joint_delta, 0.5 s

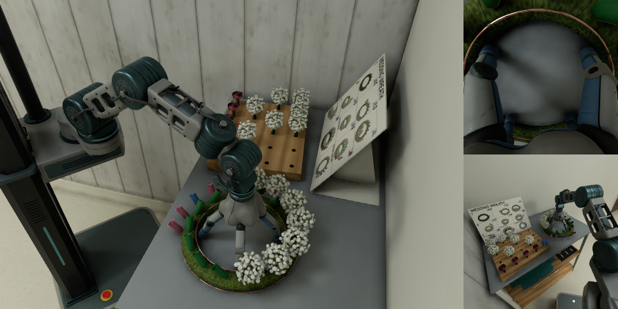R joints 81 -17 49 69 0 61 -28, 298 -611 13, 1 -1 -100, 80 -60 1, 160, tips 0 -105 151, 100 0 154, 0 92 157, -96 0 155. Torso joints 584. Base. Camera -19 -1117 796, 38 66 -65, 86 -51 -2

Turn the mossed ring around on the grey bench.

R461552498501507509775500t500480485i516500490m500517491r483500491 B500500500
